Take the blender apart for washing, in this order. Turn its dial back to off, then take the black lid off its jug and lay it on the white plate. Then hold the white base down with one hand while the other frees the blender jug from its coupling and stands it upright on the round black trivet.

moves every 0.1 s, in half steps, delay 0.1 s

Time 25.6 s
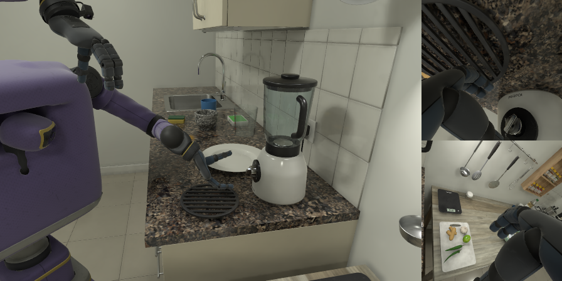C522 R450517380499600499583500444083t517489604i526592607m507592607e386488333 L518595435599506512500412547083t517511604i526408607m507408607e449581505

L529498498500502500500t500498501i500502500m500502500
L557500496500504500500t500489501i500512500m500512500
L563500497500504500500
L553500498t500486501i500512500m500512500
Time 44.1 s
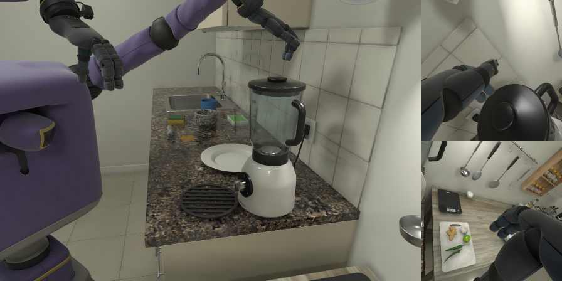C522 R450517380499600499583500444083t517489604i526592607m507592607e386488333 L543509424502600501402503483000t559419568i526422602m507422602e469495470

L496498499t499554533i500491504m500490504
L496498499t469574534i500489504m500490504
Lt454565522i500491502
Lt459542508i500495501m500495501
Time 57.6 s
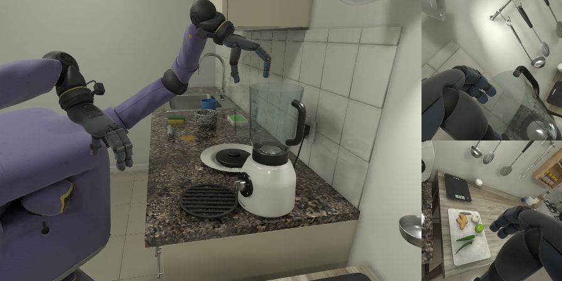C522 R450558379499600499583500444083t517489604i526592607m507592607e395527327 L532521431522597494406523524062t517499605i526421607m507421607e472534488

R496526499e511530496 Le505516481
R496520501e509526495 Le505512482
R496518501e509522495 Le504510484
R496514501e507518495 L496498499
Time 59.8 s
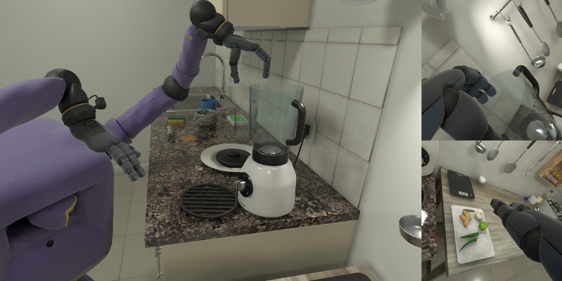C522 R452567379498600501585502448027t554587564i526629585m507629585e397536323 L532522431522597494406523524062t517499605i526421607m507421607e473539483

R538512475516468500500e501536454
R538516487514466498500
R538518500513464496500
R542518506513464494500t499501500
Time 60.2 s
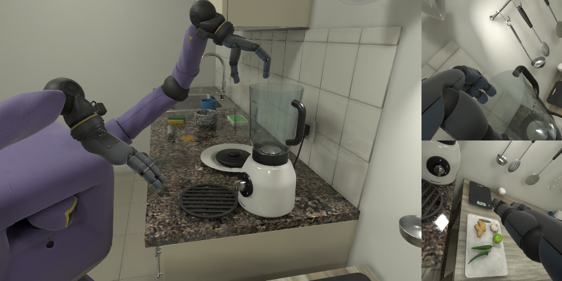C522 R461571376497599512596506472026t552588563i526629585m507629585e398544315 L531522431522597494406523524062t517499605i526421607m507421607e473539483

R543518512514466490500
R543518521514468486500
R546518529514468484500
R548520533513470482500
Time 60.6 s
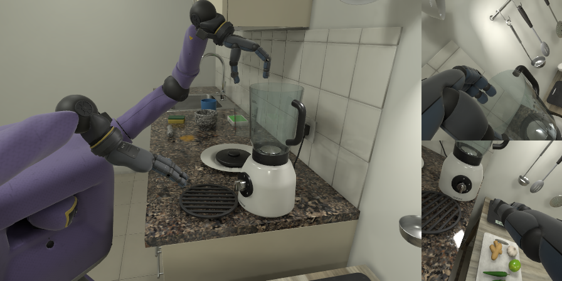C522 R471575381501598522600500498026t552588563i526629585m507629585e403554314 L532522431522597494406523524062t517499605i526421607m507421607e473539483

R551522538511472479500
R554522544511472477500
R557522549512474473500
R561524551512478471500e522526528
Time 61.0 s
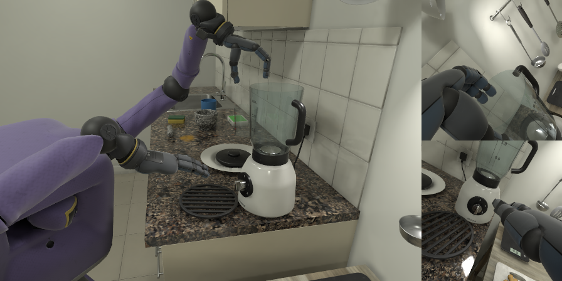C522 R484580391511594531597483518026t552588563i526629585m507629585e409564317 L532522431522597494406523524062t517499605i526421607m507421607e473539483

R565526552513482470500e517504533
R566524548511486465500e519504537 L496496499
R567526542509490463500e522524540
R568530530506492462500
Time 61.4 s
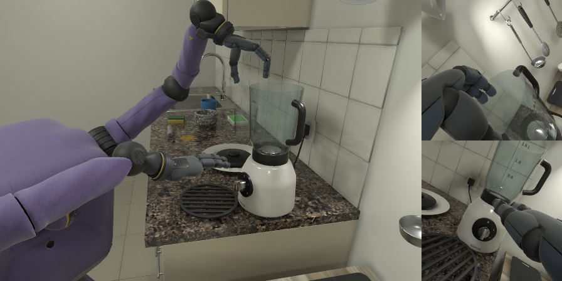C522 R499586402529587540587458527026t552588563i526629585m507629585e413566325 L532522431522597494406523524062t517499605i526421607m507421607e473539483

R567528514502494462500
R557524500499496465500
R531512496499500480500
hold
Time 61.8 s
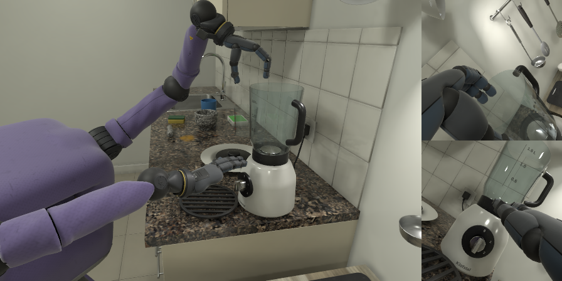C522 R511592403546579542575441530026t552588563i526629585m507629585e416574331 L532522431522597494406523524062t517499605i526421607m507421607e473539483

hold
R496498499
R496498499
R498500502 L498502500t500492500i500507500m500507500
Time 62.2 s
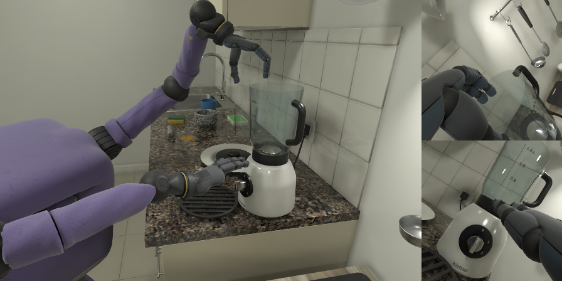C522 R512592403547578542574440529026t552588563i526629585m507629585e416575332 L532522431522597494406523524062t517499605i526421607m507421607e473539483

R505510509 L496518499t500487500i500511500m500511500
R516524516 L496534499t500487500i500511500m500511500
R519528519 L498540500t500489500i500512500m500512500
R516524516500500498500 L498540500t500496500i500504499m500502499
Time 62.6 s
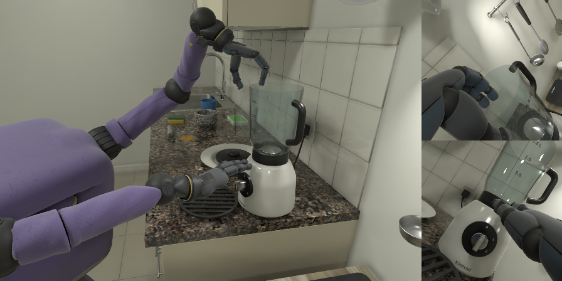C522 R516596406546578542575440529026t552588563i526629585m507629585e418577337 L532528431522597494406523524037t517486605i526433607m507433607e475544487

R510518512 L494538499t501485497i500511497m500506498
R507514507 L494538499t500498500i500503500m500503500
R501516504 L496530499t500495499i500506499m500504500
R496516501 L498522500t501487497i500513497m500507499
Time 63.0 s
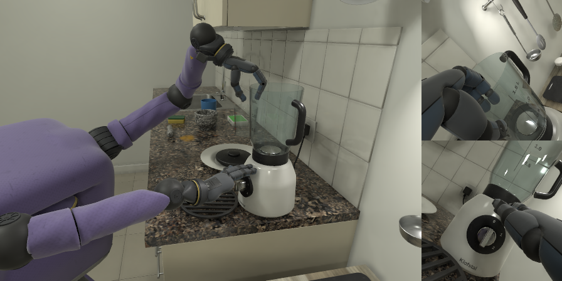C522 R519600408547578542574439529026t552588563i526630584m507630584e419579342 L532537431522597494406523524024t517479605i526439606m507439606e476549491

R494510499i500499501 L496518499t500503501i500499501m500499501
Ri500499501m500500501 L496516499i500497501m500497501
L498510500
Ri500499502 L498502500
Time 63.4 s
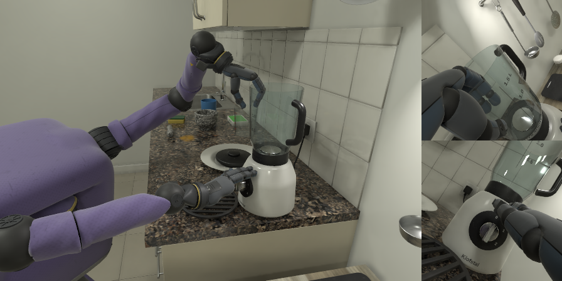C522 R519602408548577542573439529027t552588563i526631583m507631583e419580342 L532541431522597494406523524025t517480606i526439607m507439607e476551493

Rm500499502 Li500499500
Rm500498502
Ri500498502m500498502 L496496499500498500500t500494500i500505500m500505500
R495502503i500498502m500498502
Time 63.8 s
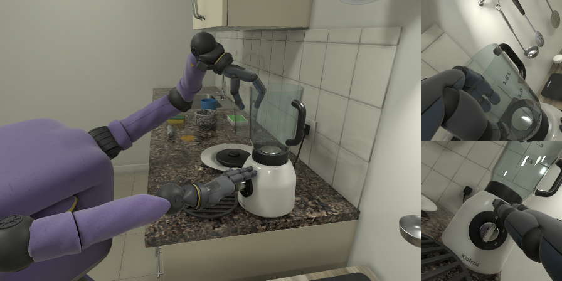C522 R519602408548577542573438529027t552588563i526630584m507630584e419580342 L532541431522597494406523524026t517481606i526439607m507439607e476551493

R499506506i500499501m500499501 Li500505500m500505500
Ri500498502m500498502 Lt500496500i500505500m500505500
Lt500496500i500505500m500505500
Lt500496500i500505500m500505500
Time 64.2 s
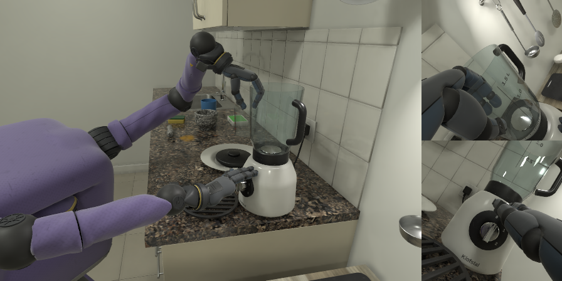C522 R520602409549576543573438529027t552588563i526631583m507631583e419581344 L531541431522597495405523523013t517474606i526446607m507446607e476551493

Ri500498503m500498503 Lt499495500i500500499m500505500
Lt499495500i500499500m500506500
Ri500497504m500497504 Lt500495500
Lt500495500
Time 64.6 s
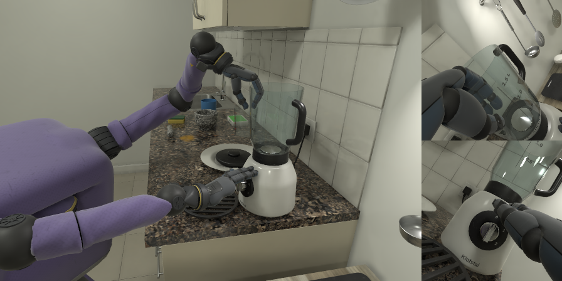C522 R520602409549576543572437529027t552588563i526631583m507631583e419581344 L532541431522597495405523523006t517470606i526447607m507448607e476551493

Ri500497504m500497504 Lt500495500m500506500
Ri500497504m500497504 Lm500506499
Lt500499499m500507499
Ri500496505m500496505 Lt500498499i500502499m500502499
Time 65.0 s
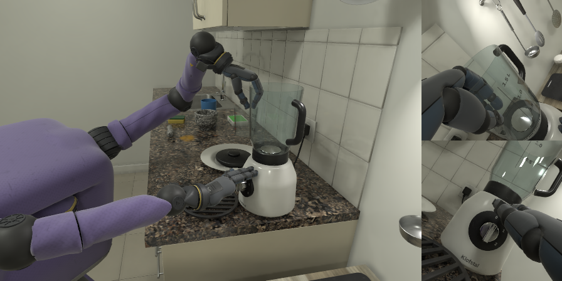C522 R520602409549576543572437528026t552588563i526630585m507630585e419581344 L531541431522597495405523523003t517466606i526448607m507448607e476551493

Ri500495505m500495505 Lt501485494i500511495m500507497
Ri500495505 Lt503474487i500519490m500511495
R491508505i500496504m500496504 L498492500t505467481i500523486m500514493
R491510505i500498502m500498502 L498486500m500513494
L498480500500502500500t504469482
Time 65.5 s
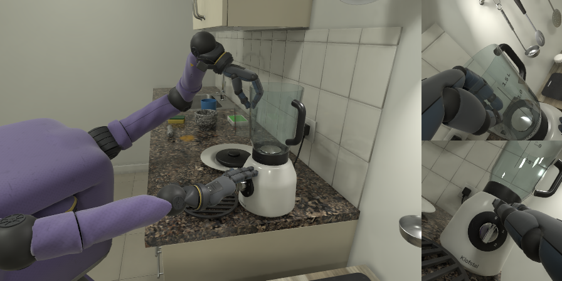C522 R520602409550575543572437528026t552588563i526630584m507630584e419581344 L532540431522597495405522523000t517464605i526450606m507450606e476551492

R492508503 L496478501i500522487
L496476501
L496474501
Ri500496505 L496472499
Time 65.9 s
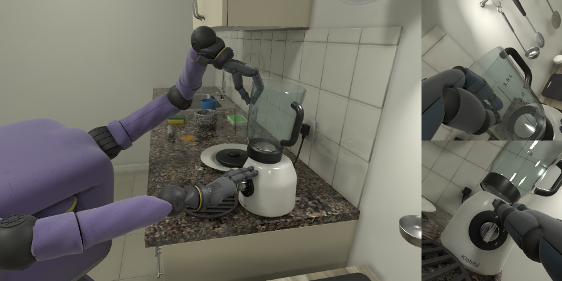C522 R520602409549576543572437528027t552588563i526631583m507631583e419581344 L532537431521598495405521524000t517464605i526450607m507449607e476549490

Rm500496505 L496470499
hold
L496484499
L496488499499500496500
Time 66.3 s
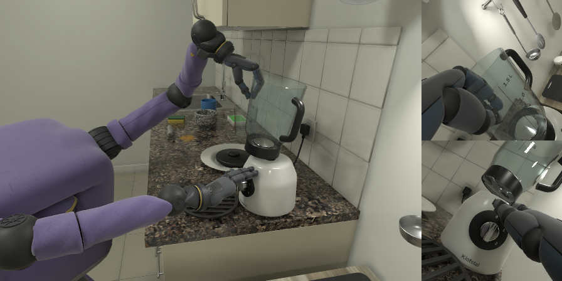C522 R520602409549576543572437528027t552588563i526631583m507631583e419581344 L532534431520598495405521524000t517464605i526450607m507450607e476547489

Ri500495506m500495506
L493492503497500493500
L482488513495502491500
L468486526493504491500
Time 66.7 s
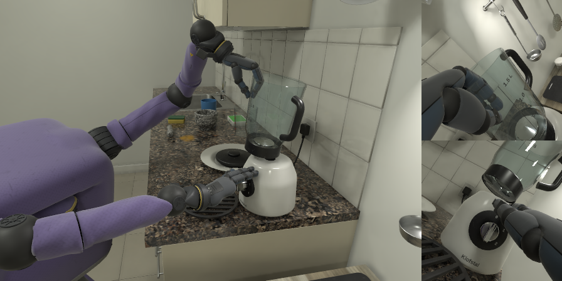C522 R520602409549576543572437528027t552588563i526630584m507630584e419581344 L530533432523597494406523524000t517464605i526450607m507450607e475548491

L457488532491508491500
L452490535491510491500
L446492535493512491500
L440496536495514491500
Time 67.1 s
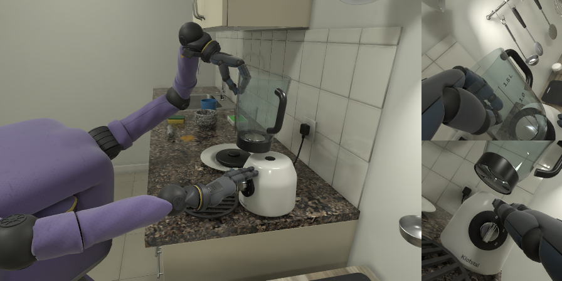C522 R520602409549576543572437528026t552588563i526630584m507630584e419581344 L522532438526596488408529528000t517464605i526450607m507450607e473551498

L438498535495516493500e479528545
R486504500 L438496535495518493500e478524541
R471494490 L439500531497518493500e483528534
R453484473 L436506523497520493500e488534529
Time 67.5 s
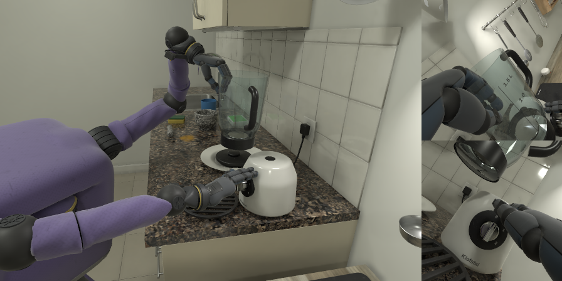C522 R518602408548577542573438529024t552588563i526627588m507627588e418581341 L508534446528594482415533540000t517464605i526450607m507450607e468559509

R443474451499504504500i500499500m500500499 L436516507497524495500
R437472436500506502500i500503497m500503496 L441522491496526497500
R438476426500508502500i500504496 L448530480496526497500
R441480423500510502500m500503497 L457538475496524497500
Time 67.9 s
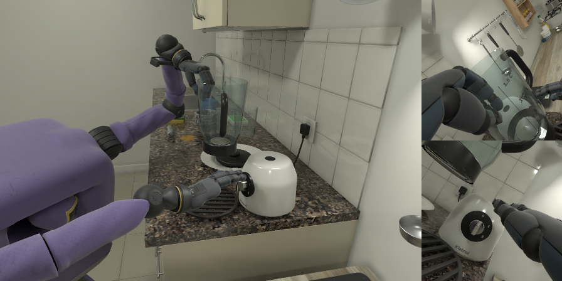C522 R507597395549577540575439525025t552588563i526629586m507629586e413583321 L497540445525594476424534555000t517464605i526450607m507450607e465566514

R443482421500512500500 L467546477498520498500
R443482421500512500500 L475550480498516498500
R441482421500512502500 L482554483498512498500
R437482422500510502500 L488556488496510497500
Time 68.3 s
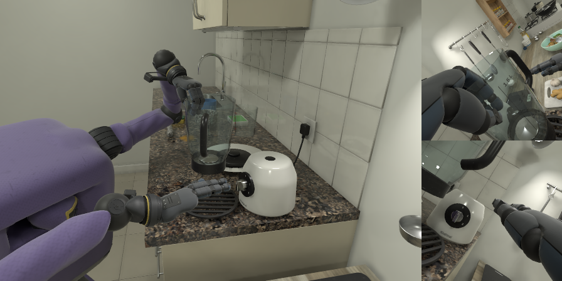C522 R495594377552578535578439518026t552588563i526630585m507630585e402585304 L492552440521594473431534564000t517464605i526450607m507450607e462573519

R434482424500512500500 L489558490496510497500
R434484426500512500500 L491552491496508497500
R434486428498512500500 L493528495
R434486426500512500500
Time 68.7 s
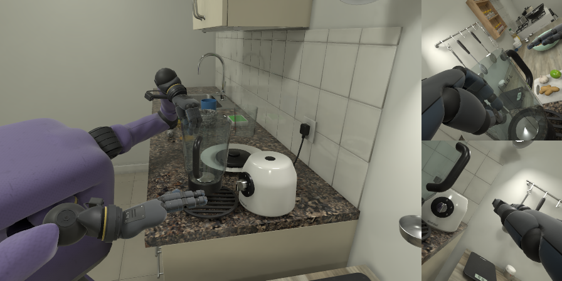C522 R482591360556578530579439511026t552588563i526630585m507630585e388585290 L490564438520594472435534568000t517464605i526450607m507450607e457580523

R434484426500512500500
R439486434500512500500
R463492462
R488496488
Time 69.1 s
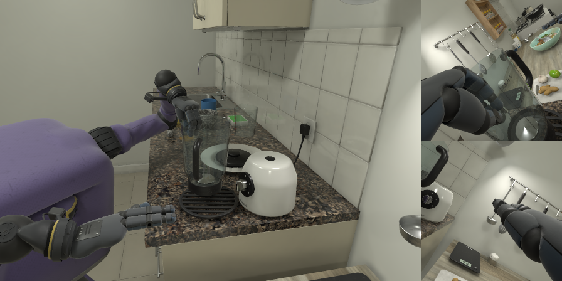C522 R471588347558577526579439505026t552588563i526630585m507630585e375585282 L490564438520594472435534568000t517464605i526450607m507450607e457580523

hold
hold
hold
hold
R494496499 L496492499
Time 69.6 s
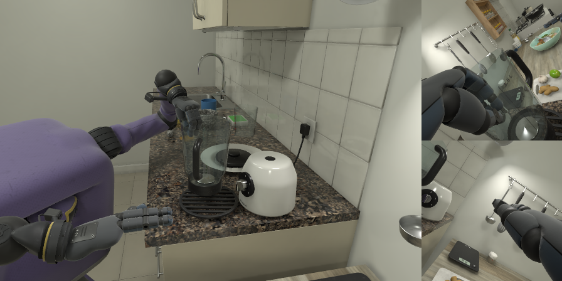C522 R471588347558578526579439505026t552588563i526630585m507630585e375585282 L490564438520594472435534568000t517464605i526450607m507450607e457580523

R492494499
hold
hold
hold
L496508499
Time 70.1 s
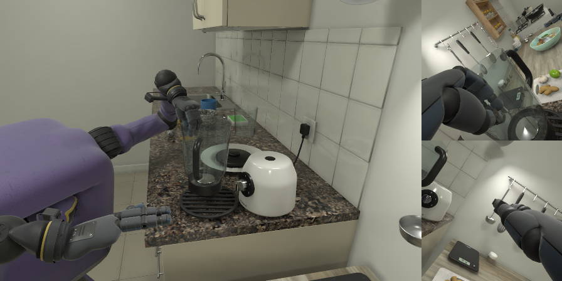C522 R470588347558578526579439505026t552588563i526630585m507630585e374585282 L490564438520594472435534568000t517464605i526450607m507450607e457580523

L496522499
L496528501496500499500
L496522501
L496514499496500497500
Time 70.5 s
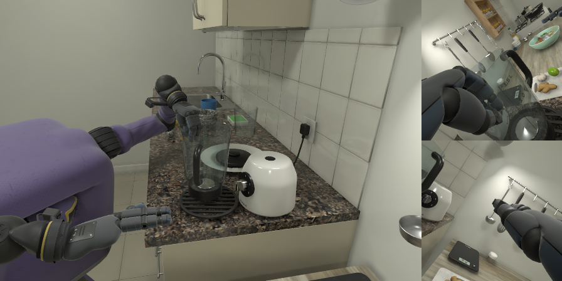C522 R470588347558578526579439505026t552588563i526630585m507630585e374585282 L490570438519594472435534568000t517464605i526450607m507450607e453583525

L496506499
L496504499
L496502501
L496498501
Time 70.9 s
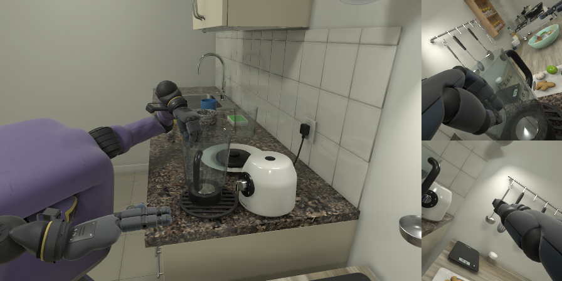C522 R470588347558578526579439505026t552588563i526630585m507630585e374585282 L490573438520594471435534568000t517464605i526450607m507450607e452584526

hold
hold
L498498498500500500500t504476488i500517491m500510496
Lt501492497i500506498m500503499
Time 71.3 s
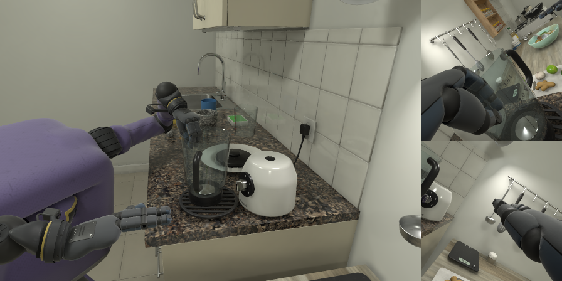C522 R470588347558578526579439505026t552588563i526630585m507630585e374585282 L490574438520594471435535568000t517464605i526450607m507450607e452584526

Lt500501500i500499500m500499500
L498496500t500503500i500497500m500497500
Lt500505500i500495500m500495500
Lt500518499i500484499m500489499
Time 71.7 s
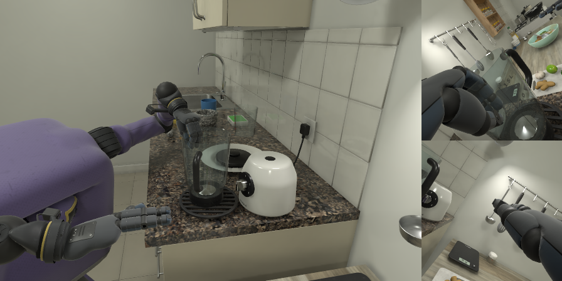C522 R470588347558578526579439505026t552588563i526630585m507630585e374585282 L491574438520594471435535568004t517467606i526447607m507447607e452584526

Lt500520499i500489499m500489499
Lt500513500i500493500m500493500
L496498499t500505500i500499500
L496494499
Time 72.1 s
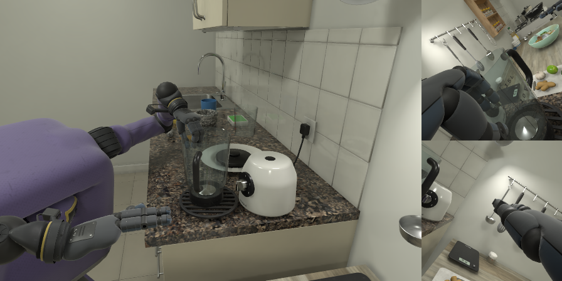C522 R470588347558578526579439505026t552588563i526630585m507630585e374585282 L491574438520594471435535568032t516484605i526436607m507436607e452584526

L496472499
L498448500
L498438498
L496438497
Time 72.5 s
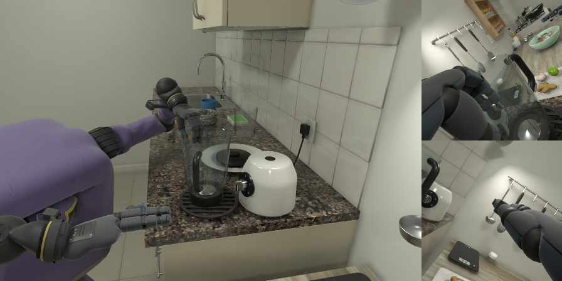C522 R470588347558578526579439505026t552588563i526630585m507630585e374585282 L491567438520594471435535568032t517484605i526437607m507437607e456580523

L498436498
L503438490502498500500
L524448459506486499500e548440448
R498498500 L547462428512472498500e557420428
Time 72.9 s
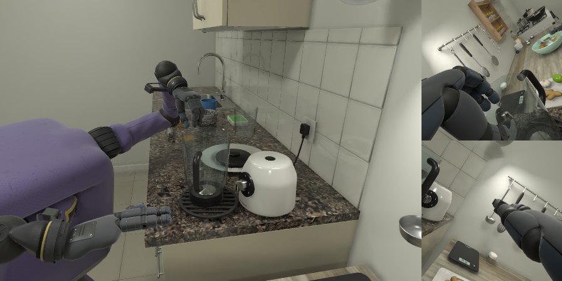C522 R470588347558578526579439505026t552588563i526630585m507630585e374585282 L492554436520594473433534567032t517484605i526437607m507437607e465571516

L557474413516468500500
L559484412517468507500
L560492420518468513500
L559498426518472517500
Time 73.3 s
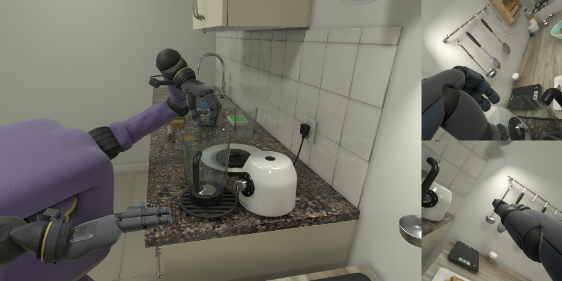C522 R470588347558578526579439505026t552588563i526630585m507630585e375585282 L505550419521597489418524553032t517484605i526437607m507437607e476554495

L559504432517474519500
L556508437519474521500
L548518446519476523500
L541530457517476523500
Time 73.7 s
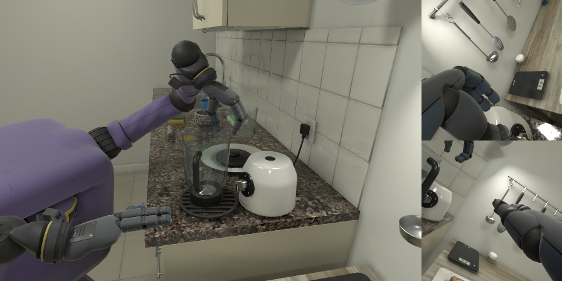C522 R470588347558578526579439505026t552588563i526630585m507630585e374585282 L518551405506600506407503537032t517484605i526437607m507437607e480546473

L532548472517476523500
L525560483517478523500
L520572491517478525500
L515574496517478523500e506512458
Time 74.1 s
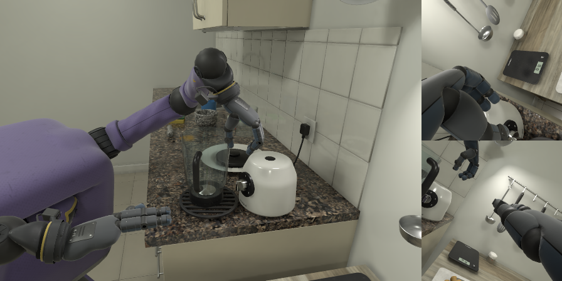C522 R470588347558578526579439505026t552588563i526630585m507630585e374585282 L525563400486597518404482519032t517484605i526437607m507437607e483547460

L506546501510486514500
L500510502
L498498502500500500500
hold
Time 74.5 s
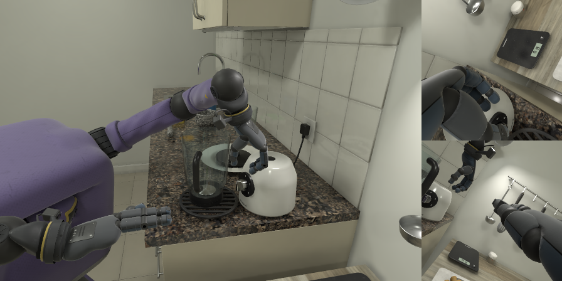C522 R470588347558577526579439505026t552588563i526630585m507630585e374585282 L526571400476594522404473510032t517484605i526437607m507437607e483548457

hold
Le494490497
L496496501e488476496
Le486474496
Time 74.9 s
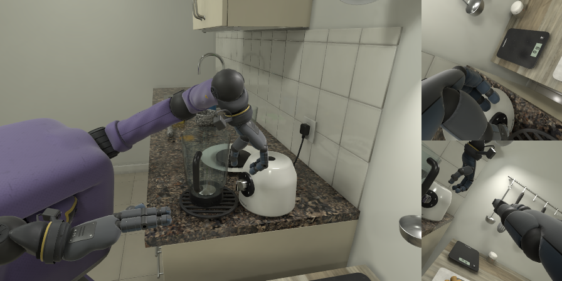C522 R470588347558578526579439505026t552588563i526630585m507630585e374585282 L526571400476594523404473510032t517484605i526437607m507437607e482545458

Le487476494
L498498500e485474494
Le483474493
Le483474489
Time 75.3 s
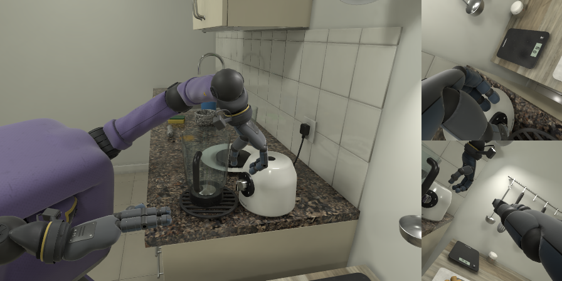C522 R470588347558577526579439505026t552588563i526630585m507630585e374585282 L526571400476594523404473510032t517484605i526437607m507437607e478539458

Le485480490
hold
L496498501
hold
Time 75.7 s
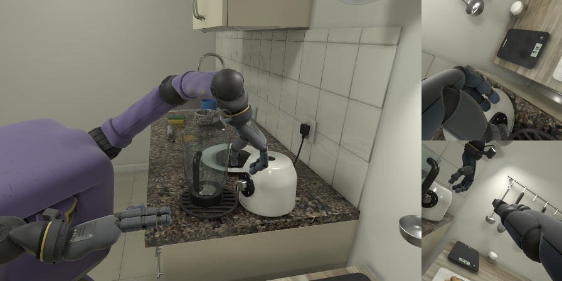C522 R470588347558578526579439505026t552588563i526630585m507630585e374585282 L526571400476594523404473510032t517484605i526437607m507437607e476536458

hold
L498500502
L499522506
L501546510
L502558512
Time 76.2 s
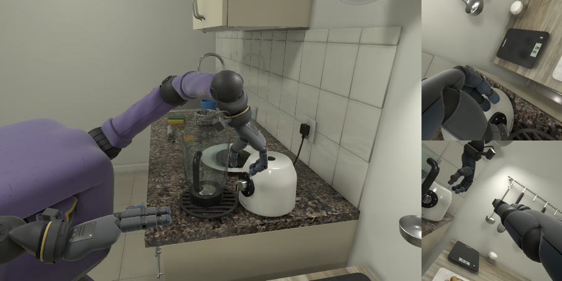C522 R470588347558577526579439505026t552588563i526630585m507630585e374585282 L526575400476594523404473510032t517484605i526437607m507437607e477538460

L502556514
L504542517
L509526522
L513510524
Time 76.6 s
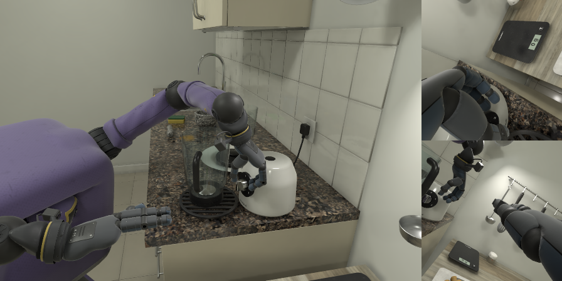C522 R470588347558578526579439505026t552588563i526630585m507630585e374585282 L528586403476594523404473510032t517484605i526437607m507437607e480542464

L514502526e511518510
L517498525
L516498527
L516496529t500499500m500499500
